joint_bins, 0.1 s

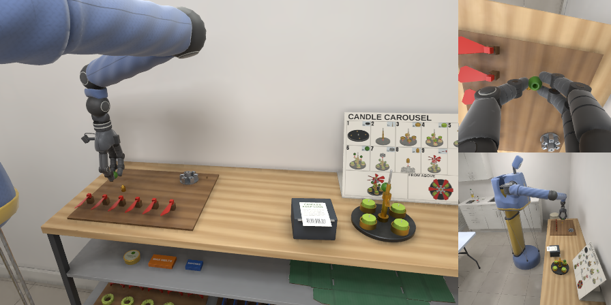R joints 83 0 -108 87 -71 -7 156, 674 200 77, 1 0 -100, 94 35 1, 16, tips 0 -21 177, 15 17 178, -15 16 178. Torso joints 900. Base. Camera -92 -703 638, 80 43 -41, 45 -89 -5

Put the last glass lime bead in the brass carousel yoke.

130 137 126 135 130 128 118 1 128 128 128 128 128 128 128 128 128 129 128 128 128
